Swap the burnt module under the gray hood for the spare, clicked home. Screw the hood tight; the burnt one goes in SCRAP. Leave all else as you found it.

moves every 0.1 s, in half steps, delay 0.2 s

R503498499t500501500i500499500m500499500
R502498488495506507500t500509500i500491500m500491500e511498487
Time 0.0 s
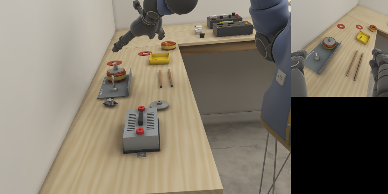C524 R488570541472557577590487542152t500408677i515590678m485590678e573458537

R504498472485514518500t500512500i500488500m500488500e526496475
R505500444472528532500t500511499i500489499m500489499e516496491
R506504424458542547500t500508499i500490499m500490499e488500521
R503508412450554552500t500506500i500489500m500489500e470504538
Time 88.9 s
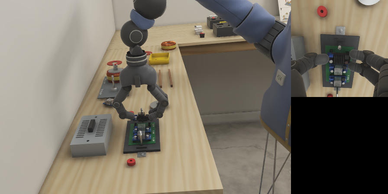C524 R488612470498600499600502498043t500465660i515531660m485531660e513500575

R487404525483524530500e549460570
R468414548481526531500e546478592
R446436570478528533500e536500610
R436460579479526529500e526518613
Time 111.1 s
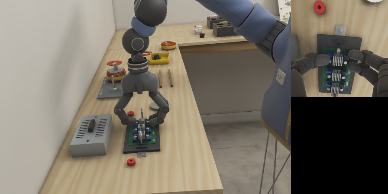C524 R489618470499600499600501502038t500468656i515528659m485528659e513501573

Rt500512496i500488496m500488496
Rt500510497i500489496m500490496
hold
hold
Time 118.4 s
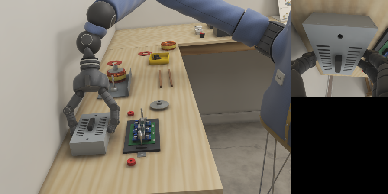C524 R451611460499586449600501499090t500441677i515554678m485554678e503525601

R559432500e526466517
R591462500e522480529
R614482502e519492536
R622494503e519496536
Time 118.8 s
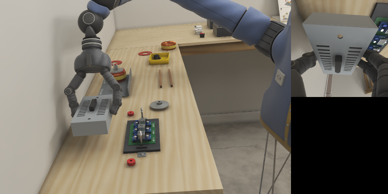C524 R457596460499586449600501499090t500441677i515554678m485554678e508517603

R616498501e517498531
R589506500e509502522
R556516498
R526520499
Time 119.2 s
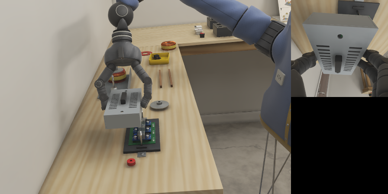C524 R478594461498586449600502499090t500441677i515554678m485554678e513515610

hold
hold
hold
hold
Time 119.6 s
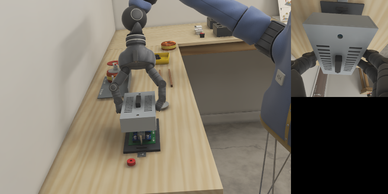C524 R488598461499586449600501499090t500441677i515554678m485554678e513516611

R503512499
R503530499
R504546499
R504548499e485524501
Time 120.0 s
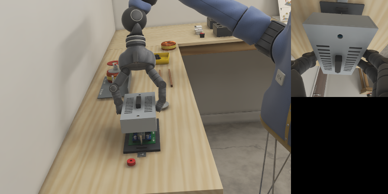C524 R488599461499586450600501499090t500441677i515554678m485554678e512517611

R505542498e487520500
R505530498
R503522499
R502516501
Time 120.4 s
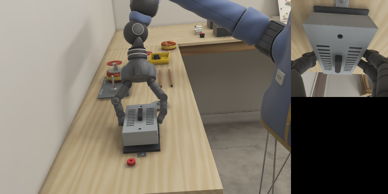C524 R488608461499586449600501499090t500441677i515554678m485554678e509521611

R503508499
hold
hold
Rt500508500i500493500m500493500
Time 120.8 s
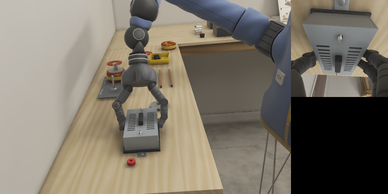C524 R489612461499586449600501499090t500441677i515554678m485554678e508523611

Rt500499500i500499500m500499500
Rt500499500i500502500m500502500
R503494499t500498500i500503500m500503500
R501480498t500497500i500504500m500504500
R501460498504498501500t500493500i500509500m500509500
R501442503513490507500t500495500e521448478
R499434508521480512500t500509500i500495500m500495500e529426459
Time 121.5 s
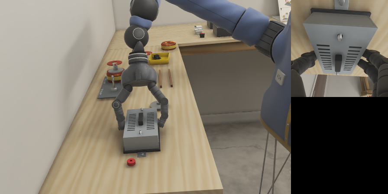C524 R488611461499586449600501499097t500437677i515556678m485557678e508523611

R488448534530470512500t500517500i500488500m500488500e536422458
R475472565534464512500m500488500e539426463
R463486593538460511500t500508500i500488500m500488500e542426464
R462492603541458510500i500488500m500488500e542430458
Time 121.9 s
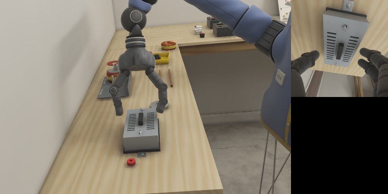C524 R488600464499592461599506513091t500442677i515556678m485556678e514509604

R465498600540458508500t500502500i500488500m500488500e538438452
R469506589536462506500t500510500i500488500m500488500e531448449
R479522560527474503500t500512500i500488500m500488500
R488540534516486502500t500512500i500488500m500488500
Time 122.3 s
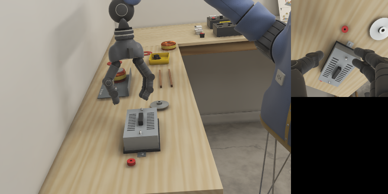C524 R480599483500599483592507539072t500450677i515544678m485544678e523495597

R497546516t500512500i500489500m500489500
R501540504t500512500i500495500m500495500
R504522499502500501500t500502499
Rt500504499i500495499m500495499
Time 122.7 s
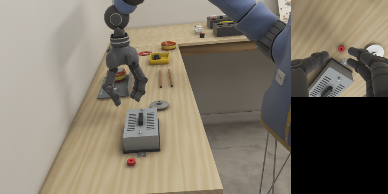C524 R476606494500600498584501555042t500464677i515528678m485528678e523493592

Rt500502500i500499500m500499500
Rt500506499i500497499m500497499
R501500498t500509498i500495498m500495498
R503512499t500500501i500499500m500499500
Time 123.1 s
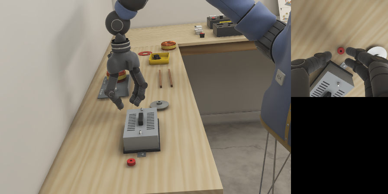C524 R476609494500600499584501555031t500471676i515524678m485524678e522494592

R504524499t500501500i500498500m500498500
R504528499t500498501i500503501m500503501
R503528499e488512498
R503526499
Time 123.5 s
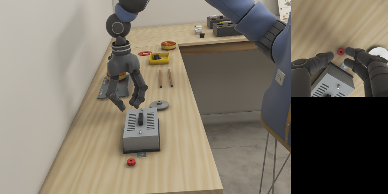C524 R476611494500600499584501555024t500475676i515522677m485522677e520496592

R504520499t500503501i500497501m500497501
R503510499t500504500
Rt500504500i500495500m500495500
Rt500505500i500494500m500494500
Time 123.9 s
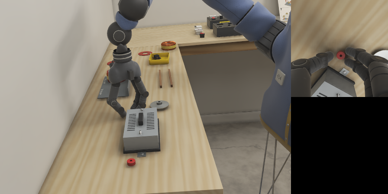C524 R476618495500600499584501555026t500475676i515523678m485523678e519498591

Rt500505500m500494500
Rt500505500i500495500m500495500
Rt500505500i500494500m500494500
Rt500501500m500494500
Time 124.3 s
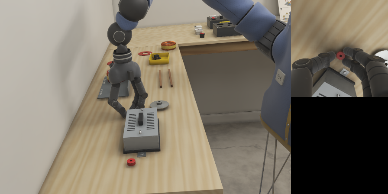C524 R476618494500600499584501555015t500480677i515518678m485517678e518498591

Rt500503499i500498499m500498499
Rt500507497i500497498m500496498
Rt500511496i500495497m500494497
Rt500511496i500494497
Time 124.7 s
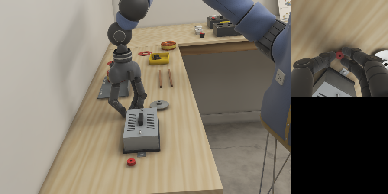C524 R476617494499600499584501555011t500480677i515515678m485514679e519498592

Ri500493497m500493497
hold
R504500499
R504492499502496501500m500494498
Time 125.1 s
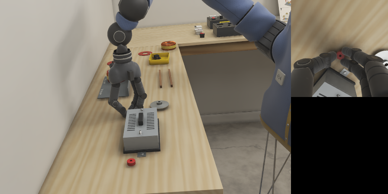C524 R476618494499600499584501555009t500482676i515515678m485513678e518498592

R502480501502488501500
R503466499500468500500
R503458499500444500500
R504448499500422500500e534462493
